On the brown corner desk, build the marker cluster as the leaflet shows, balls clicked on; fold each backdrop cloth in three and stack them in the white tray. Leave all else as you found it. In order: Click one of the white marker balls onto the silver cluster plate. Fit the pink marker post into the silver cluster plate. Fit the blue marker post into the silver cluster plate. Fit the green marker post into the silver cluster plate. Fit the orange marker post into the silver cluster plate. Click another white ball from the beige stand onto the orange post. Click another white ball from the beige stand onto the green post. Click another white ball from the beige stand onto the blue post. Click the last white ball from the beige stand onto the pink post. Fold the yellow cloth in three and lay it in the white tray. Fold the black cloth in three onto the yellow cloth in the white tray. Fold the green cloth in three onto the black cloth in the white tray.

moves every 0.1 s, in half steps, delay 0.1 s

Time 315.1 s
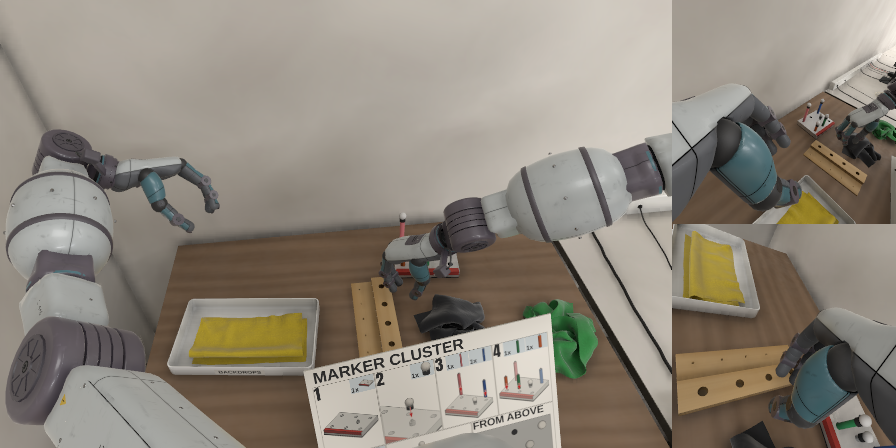C541 R528704426499600498419500559027t522534654i530582654m506582655e650597392 L426645432560573467450502414047t521476654i530408655m505408655e419618326

R525540501 L510450506487482479500
R513542498 L509458505491484481500i500499500
R505534499 L505470503492488486500
R500518500 L503484502
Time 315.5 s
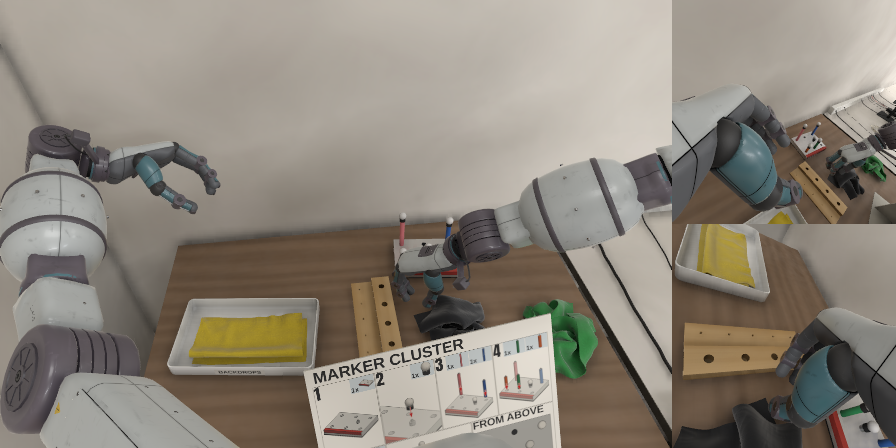C541 R534712426500600500415500553027t522534654i530582654m506582655e653600391 L429635434573561469461500408049t522477654i530407655m505407655e418619324

R500508500 L502494501499498497500
hold
hold
R499504502
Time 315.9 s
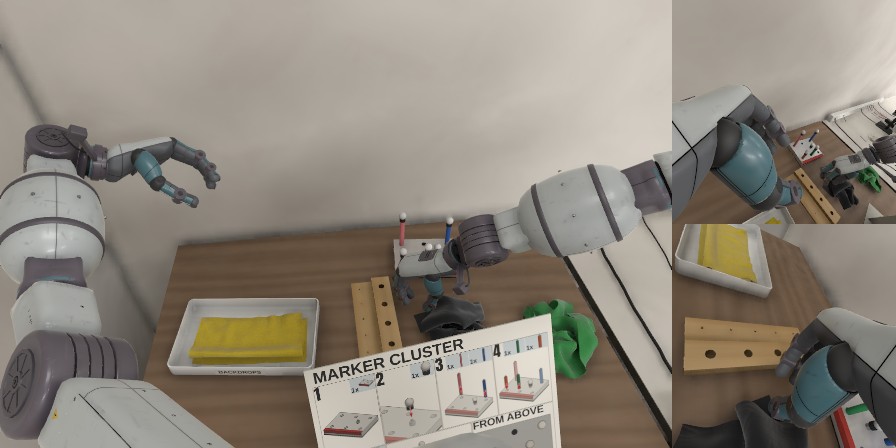C541 R534714426500600500415500553027t522534654i530582654m506582655e653602390 L430632434576558470464500407049t522477654i530407655m505407655e418619323

R496510502e492502502
R494518503e487506502
R494520503e487512502
R496524502e490516501
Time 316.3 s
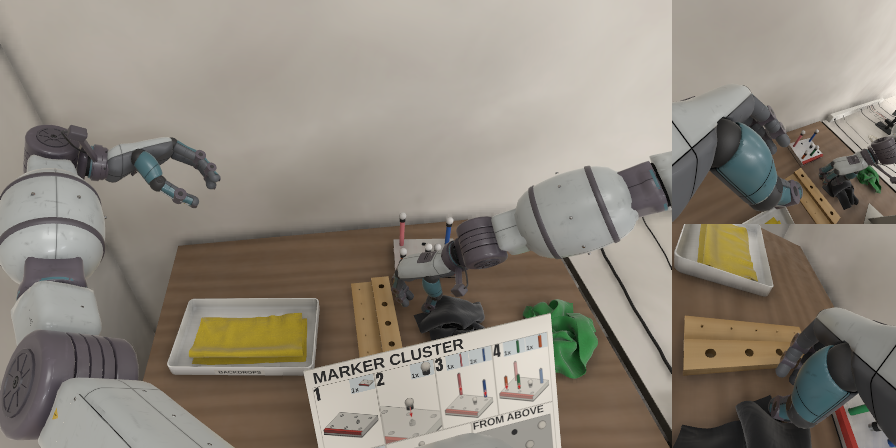C541 R534716426500600500415500553027t522534654i530582654m506582655e651602391 L430632434576557470464500407049t522477654i530407655m505407655e418619323

R497526501
R500522500
R506516497
R514512492
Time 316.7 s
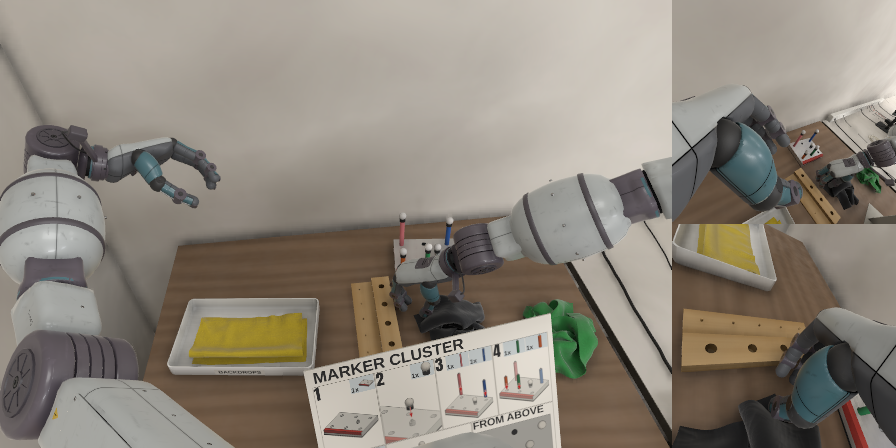C541 R533721427500600500416500554027t522534654i530582654m506582655e650605391 L430633434576557470464500407049t522477654i530407655m505407655e418619323

R518506490 L500500500
R520502486
R521502487
R518502490
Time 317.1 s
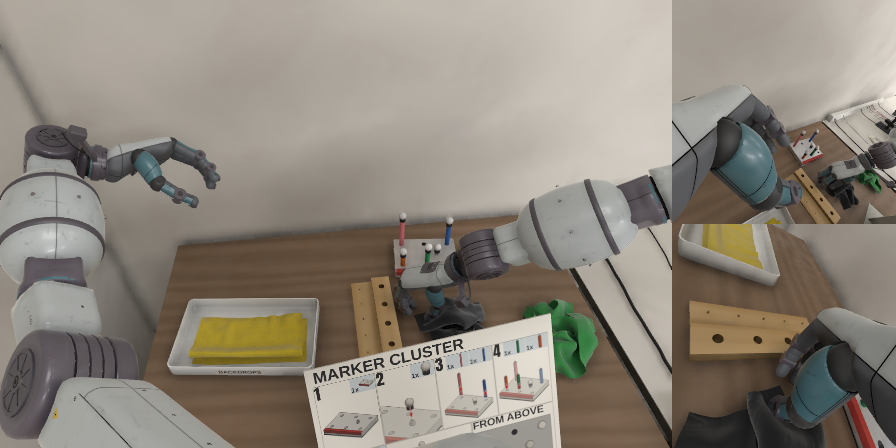C541 R536723425500600500416500553027t522534654i530582654m506582655e653607389 L430632434576557470464500407049t522477654i530407655m505407655e418619323

R512500491
hold
R503500499
hold
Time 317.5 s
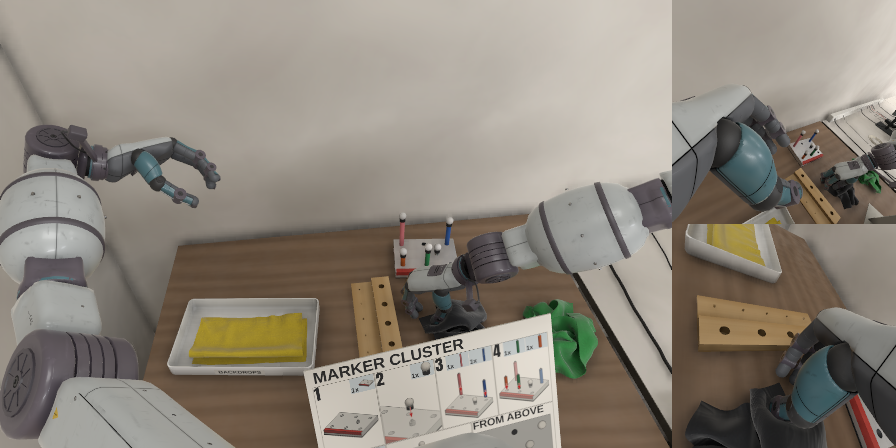C541 R539723423500600500416500554027t522534654i530582654m506582655e656607388 L430632434576557470464500407049t522477654i530407655m505407655e418619324

hold
R500502500
R500506500
hold
hold
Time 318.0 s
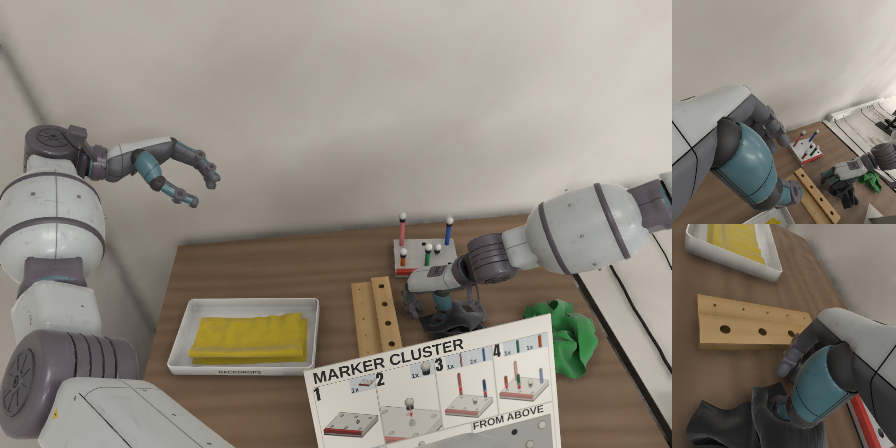C541 R539723423500600500416500554027t522534654i530582654m506582655e656608388 L430633434576557470464500407049t522477654i530407655m505407655e418619324

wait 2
R500502500
hold
R500502500
hold
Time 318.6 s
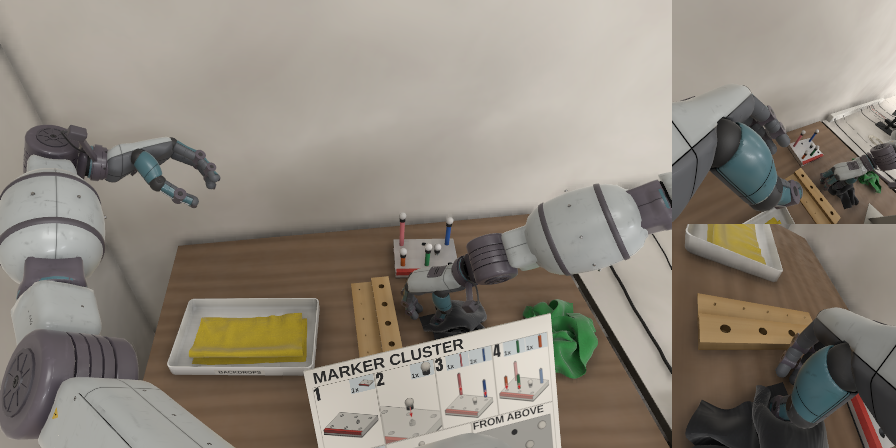C541 R539724423500600500416500554027t522534654i530582654m506582655e656608388 L430632434576557470464500407049t522477654i530407655m505407655e418619324

hold
hold
R500502500
hold
R500502500
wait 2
R500502500
R500504500
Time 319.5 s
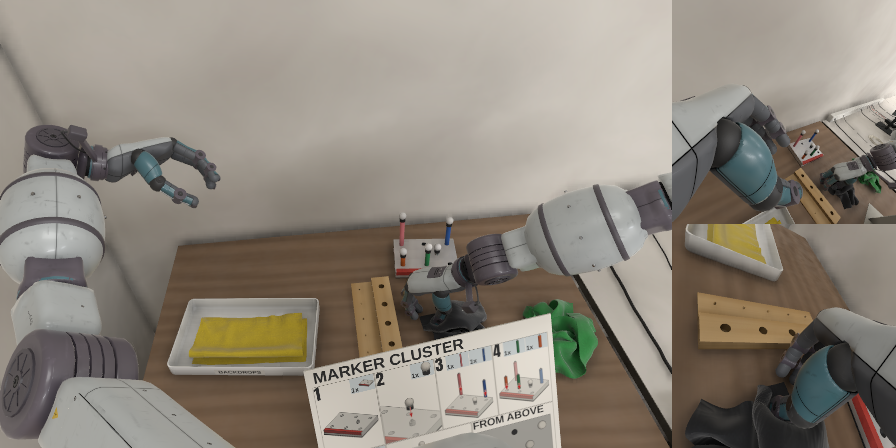C541 R539724423500600500416500554027t522534654i530582654m506582655e656608388 L430633434576557470464500407049t522477654i530407655m505407655e418619324

hold
hold
hold
R506500497
R511500493
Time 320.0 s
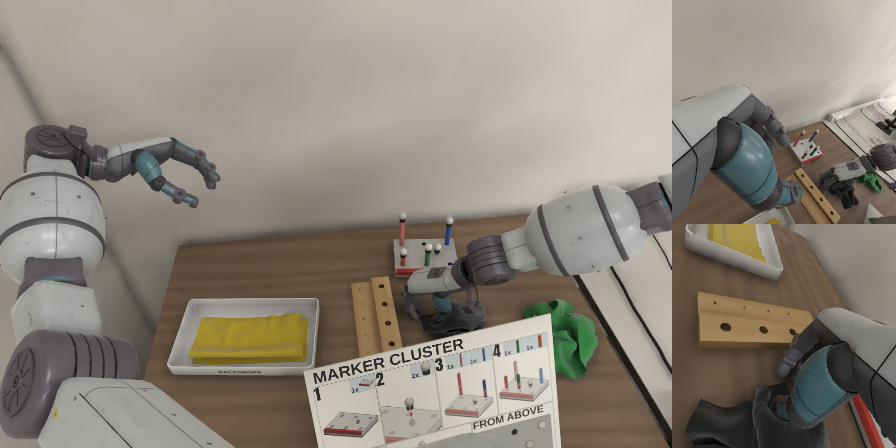C541 R539725423500600500416500554027t522534654i530582654m506582655e656609388 L430633434576557470464500407049t522477654i530407655m505407655e418619324

hold
hold
hold
R500502500
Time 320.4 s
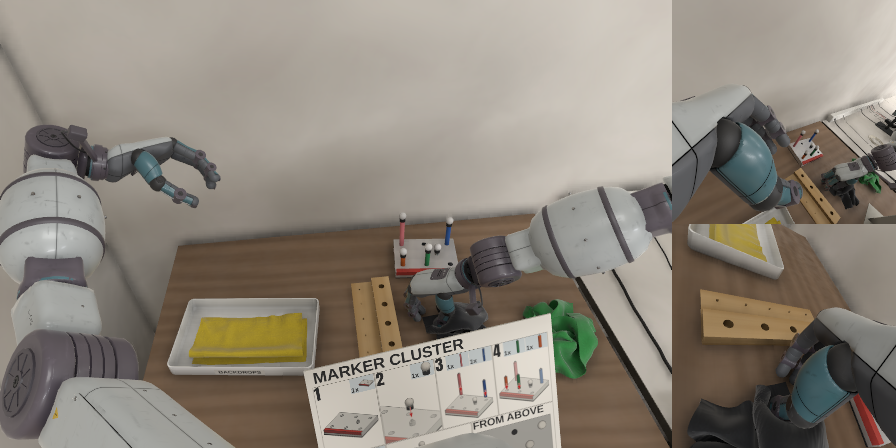C541 R541725422500600500416500554027t522534654i530582654m506582655e657609387 L430632434576557470464500407049t522477654i530407655m505407655e418619324

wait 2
R500502500
R500504500
Rt499500499
hold
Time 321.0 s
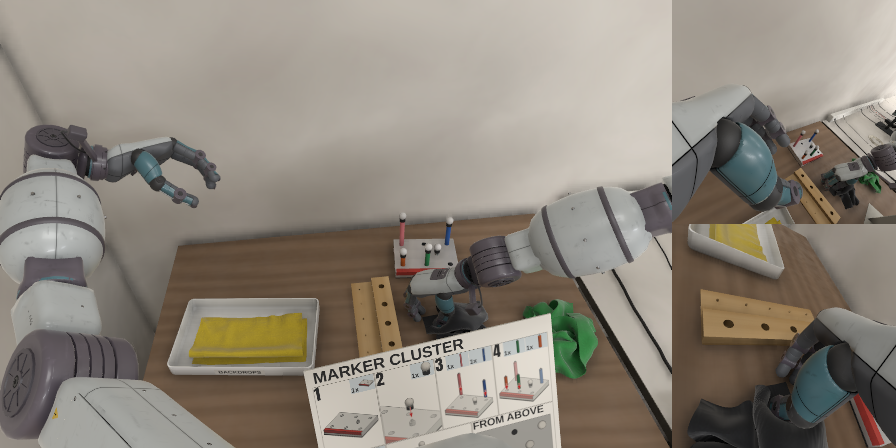C541 R541725422500600500416500554027t522535654i530582654m506582655e657609387 L430632434576557470464500407049t522477654i530407655m505407655e418619324

R500504500i500499500
hold
Rt500501501m500498500
Rt501501500m500499500
Rt501509498i500494499m500496499
Rt502518495i499488497m500493498
Rt502520494i499486496m500492497
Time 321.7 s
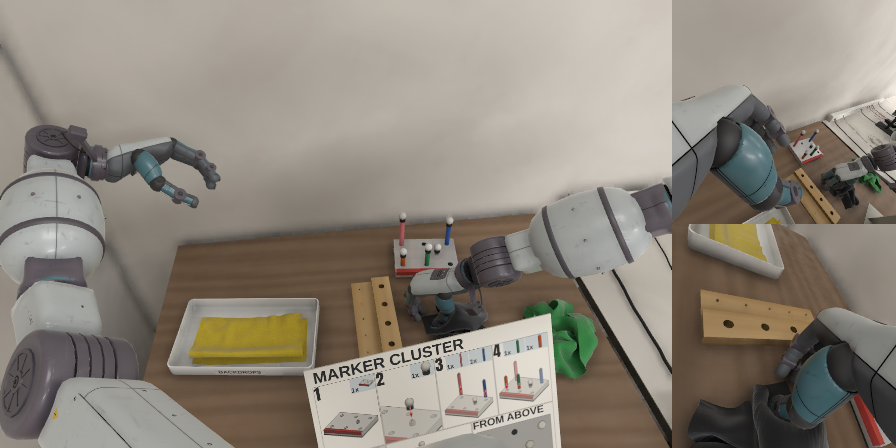C541 R540725422500600500416500554022t521537652i530580654m506580654e657609387 L430633434576557470464500407049t522477654i530407655m505407655e418619324

Rt502515495i500489497m500494498
Rt501509497i500494498m500496499
Ri500494498m500497499
Rt498486505i500507503m500504503
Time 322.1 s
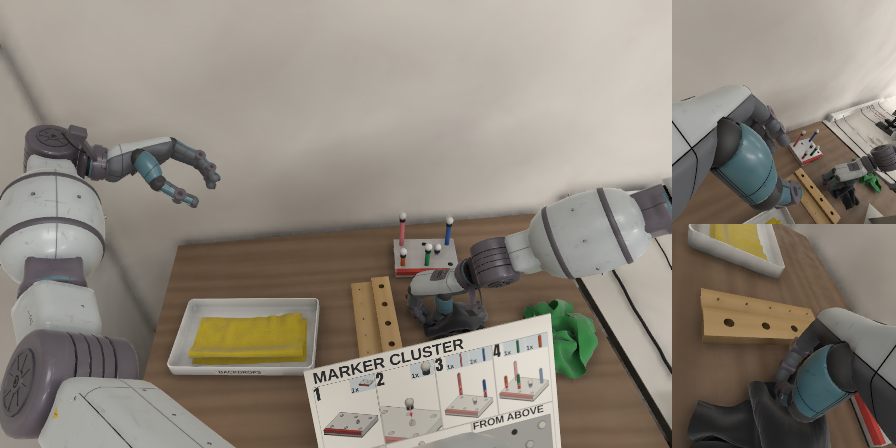C541 R541725422500600500416500554000t523554648i530569652m506572652e657609387 L430633434576557470464500407049t522477654i530407655m505407655e418619324

Rt499490504i500506502m500504502
Rt500499501i500500501m500500501
Rt500499502i500501502m500498501
Rt500500502i500499501m500497501
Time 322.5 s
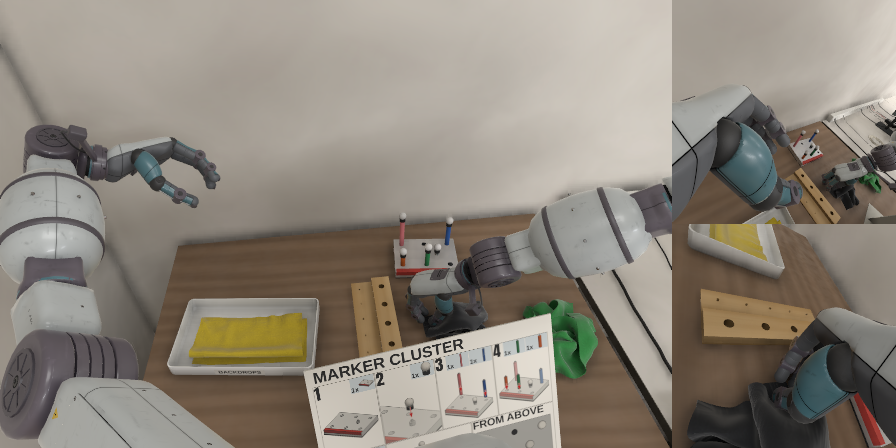C541 R540725422500600500416500554004t522548651i530572654m506573653e657609387 L430632434576557470464500407049t522477654i530407655m505407655e418619324

Rt499499502i500497501m500496501
Rt499503500i500496500m500495500
Rt499504500i500495500m500494500
Rt500504500i500494500m500494500
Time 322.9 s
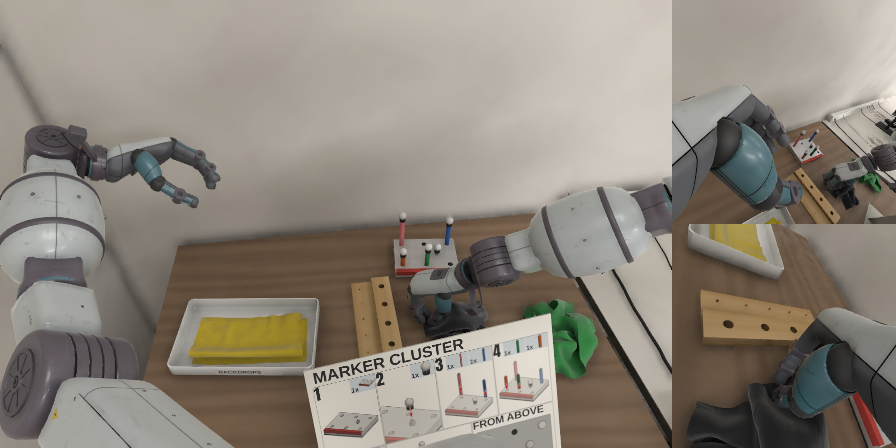C541 R540725422500600500416500554000t521548653i529569655m506568655e657609387 L430633434576557470464500407049t522477654i530407655m505407655e418619324

Rt500504500i500494500m500494500
Rt500504500i500493499m500495499
Rt500505500
Rt501509497i500492497m500497498
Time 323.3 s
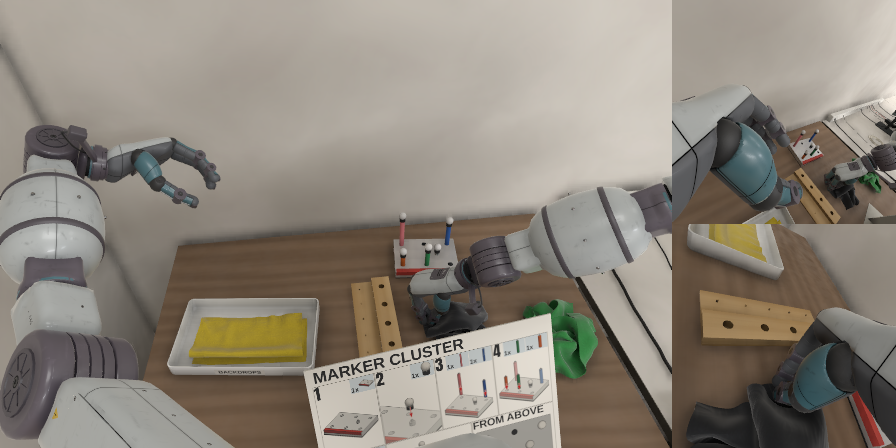C541 R540725422500600500416500554000t521551654i530565656m506561655e657609387 L430633434576557470464500407049t522477654i530407655m505407655e418619324

Rt502517494i499486495m501494498
Rt503525489i499481492m501492496
hold
hold
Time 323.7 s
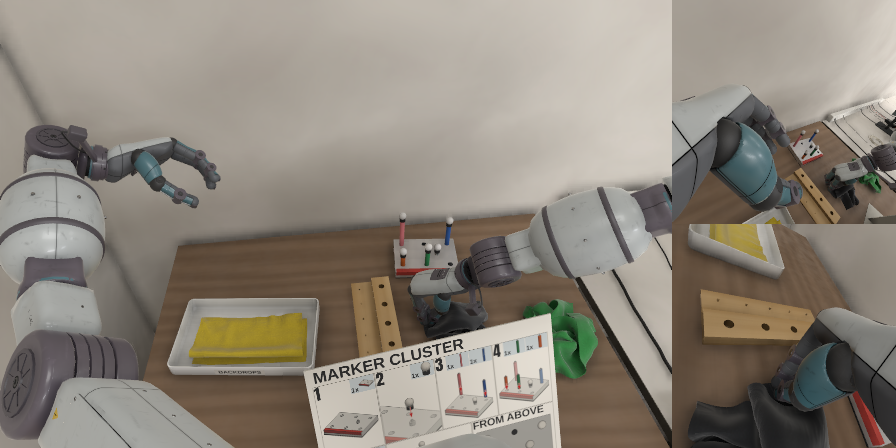C541 R541725422500600500416500554000t521553653i531563655m506558653e657609387 L430633434576557470464500407049t522477654i530407655m505407655e418619324

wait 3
R501492498
R501482498
R500472500e502476504
R498472499
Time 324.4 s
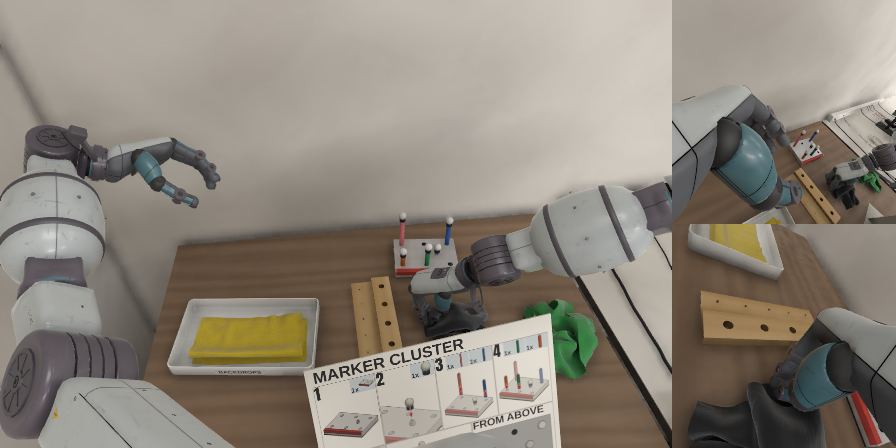C541 R541723422500600500416500554000t521554653i532563655m506558653e658608387 L430633434576557470464500407049t522477654i530407655m505407655e418619323

R499470502
R500476500
R500484500
R500494500t500498500i498501499m500506501
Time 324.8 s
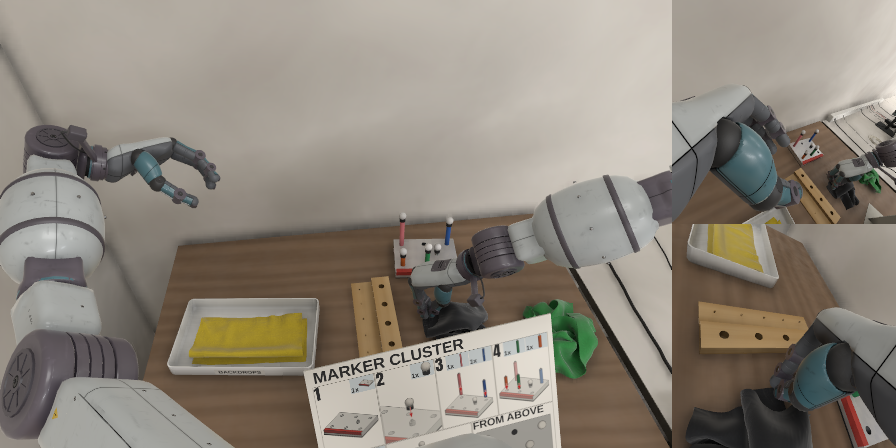C541 R540717422500600500416500554000t521554653i532563655m506558653e659604388 L430633434576557470464500407049t522477654i530407655m505407655e418619324

hold
hold
Rt501511497i498492497m500499499
Rt501508498i499494498m500498499
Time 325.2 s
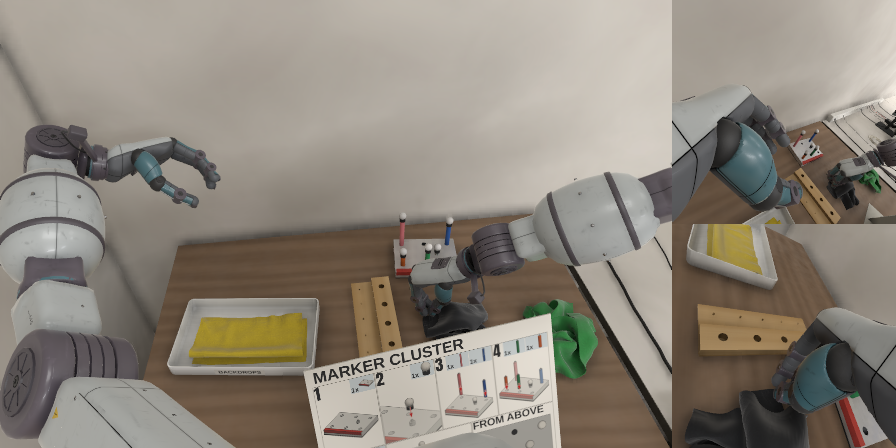C541 R540716422500600500416500554000t521551653i531566655m506563654e659603388 L430633434576557470464500407049t522477654i530407655m505407655e418619324

R503500499t501503499i499497499m500499500
R506500497t501494500i500504500m500507501
R512498495t501482501i500514502m500517502
R514498492t501476500i501522500m500520501
R514498492i500516499m500514499
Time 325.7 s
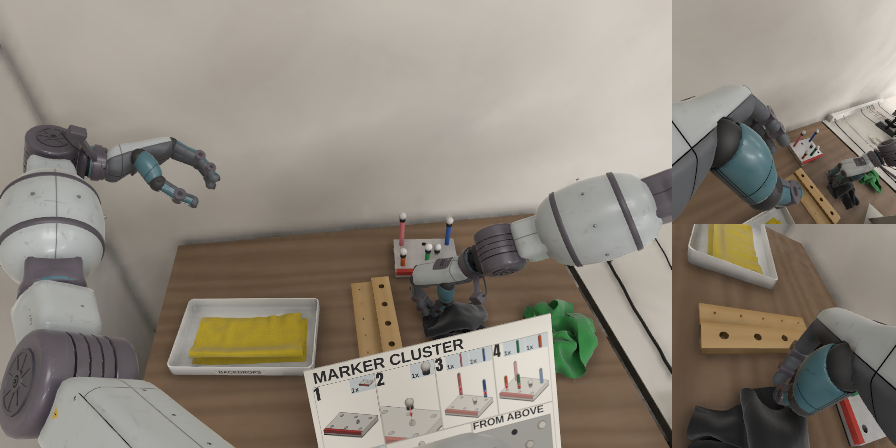C541 R542716421500600500416500553004t521546653i530571655m506571655e660603387 L430633434576557470464500407049t522477654i530407655m505407655e418619324

R514498492i500510499m500510499
R514498492t500497500
R515498495
R513500494
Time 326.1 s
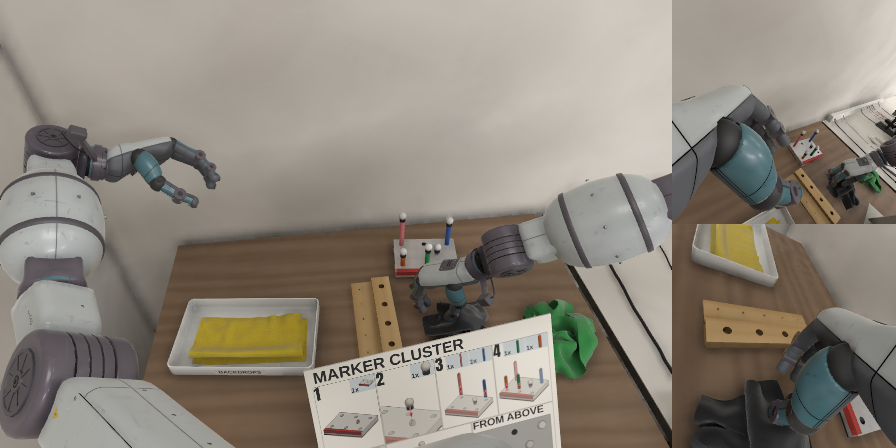C541 R545716420500600500416500554039t521528653i530588655m506587654e663603386 L430632434576557470464500407049t522477654i530407655m505407655e418619324

hold
hold
R500498500
hold
